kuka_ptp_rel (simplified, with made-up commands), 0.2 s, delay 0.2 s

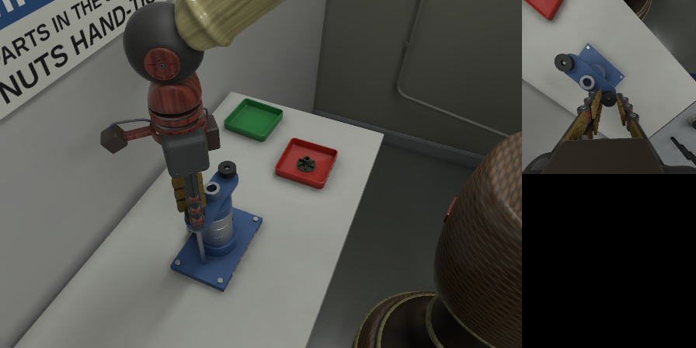R joints -41 25 25 74 0 55 167, 534 434 175, 1 1 -100, -81 59 0, 30. Torso joints 261. Camera 229 692 670, 39 -56 -73, -82 -57 0

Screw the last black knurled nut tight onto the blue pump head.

PTP_REL {A1 -0.04, A2 -0.06, A3 0.01, A4 0.05, A5 -0.02, A6 -0.02, A7 0.05}
GRIP(45.2)
